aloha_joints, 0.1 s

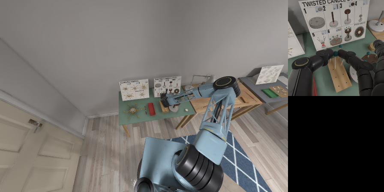R joints 30 81 45 116 14 -67 39, 790 88 1071, 82 -5 -58, -5 -100 0, 8, tips 0 -18 175, 30 96 176, 0 13 178, -30 108 170. Torso joints 863. Base. Camera 13 218 2011, 60 11 -79, 18 -98 0
[0.519, 1.405, 0.786, 2.021, 0.252, -1.161, 0.673, 0.05, 0.000, -0.018, 0.175, 0.030, 0.096, 0.176, 0.000, 0.013, 0.178, -0.030, 0.108, 0.170, 0.863, 0.000, 0.000, 0.000]

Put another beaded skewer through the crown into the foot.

[0.555, 1.345, 0.787, 2.131, 0.204, -1.252, 0.691, 0.00, 0.000, -0.006, 0.171, 0.030, 0.095, 0.176, 0.000, -0.005, 0.169, -0.030, 0.108, 0.170, 0.862, 0.000, 0.000, 0.000]
